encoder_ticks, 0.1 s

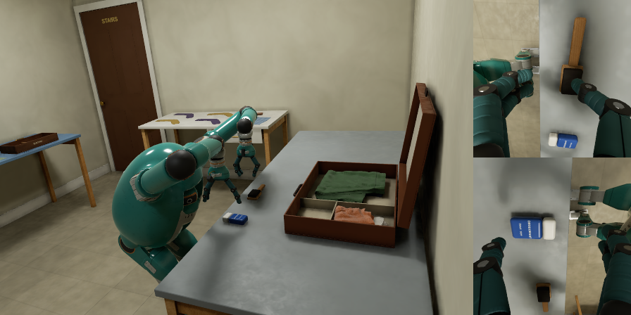R joints 144 60 -80 132 -63 83 101, 323 -68 907, 0 -1 -100, -100 -1 0, 126, tips 0 -75 146, 12 74 146, -12 74 146. L joints 140 94 -82 140 -59 90 75, 322 222 905, -5 0 -100, 100 -1 -5, 52, tips 0 35 146, 12 -34 146, -12 -34 147. Torso joints 312. Base. Camera 940 -1211 1506, -40 86 -31, 92 39 -10
3686,2736,1138,3551,1335,2996,3194,126,0,-75,146,12,74,146,-12,74,146,3637,3122,1119,3645,1371,3073,2903,52,0,35,146,12,-34,146,-12,-34,147,312,0,0,2048

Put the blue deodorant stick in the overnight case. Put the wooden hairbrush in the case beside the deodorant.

3688,2736,1139,3554,1337,2996,3197,126,0,-75,145,12,74,146,-12,74,146,3640,3123,1121,3649,1373,3073,2905,53,0,36,146,12,-34,146,-12,-34,147,312,1,0,2048
